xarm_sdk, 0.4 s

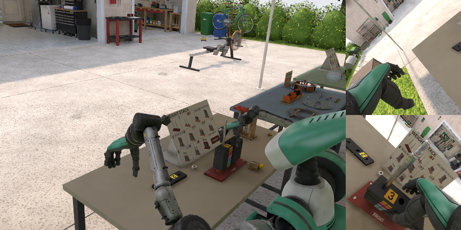R 585 -449 163, -1 -1 -100, 99 10 -1, 74, tips 15 2 124, 21 92 126, 4 91 125, -13 92 121, -27 93 108. L 541 335 364, 0 1 -100, -100 1 0, 72, tips 15 -3 125, 21 -90 126, 4 -91 126, -13 -91 122, -28 -91 109. Base. Camera -122 943 907, 58 -73 -37, -77 -64 5
right.set_servo_cartesian([584.6, -449.0, 163.0, -179.2, 0.5, 96.0])
right.set_gripper_position(653)
right.move_thumb(14.8, 2.5, 124.4)
right.move_index(20.5, 91.5, 125.8)
right.move_middle(3.7, 91.0, 125.5)
right.move_ring(-12.6, 91.8, 121.5)
right.move_little(-27.4, 92.6, 107.9)
left.set_servo_cartesian([540.6, 335.5, 363.7, -180.0, 0.3, -90.7])
left.set_gripper_position(642)
left.move_thumb(15.2, -3.0, 124.6)
left.move_index(21.0, -90.2, 125.5)
left.move_middle(4.0, -90.8, 125.7)
left.move_ring(-12.8, -90.6, 121.7)
left.move_little(-27.8, -91.3, 108.5)
base.move(0.0, 0.0, 0.0)

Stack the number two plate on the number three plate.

right.set_servo_cartesian([583.7, -442.2, 243.6, -179.1, 0.6, 96.2])
right.set_gripper_position(675)
right.move_thumb(14.8, 1.7, 124.4)
right.move_index(20.5, 92.7, 125.8)
right.move_middle(3.8, 92.2, 125.5)
right.move_ring(-12.0, 93.4, 121.4)
right.move_little(-27.5, 94.0, 107.2)
left.set_servo_cartesian([540.6, 335.6, 363.8, -180.0, 0.3, -90.8])
left.set_gripper_position(640)
left.move_thumb(15.3, -2.7, 124.6)
left.move_index(21.0, -90.7, 125.5)
left.move_middle(4.0, -90.9, 125.7)
left.move_ring(-12.8, -90.1, 121.7)
left.move_little(-27.7, -91.9, 108.4)
base.move(0.0, -0.1, 0.0)
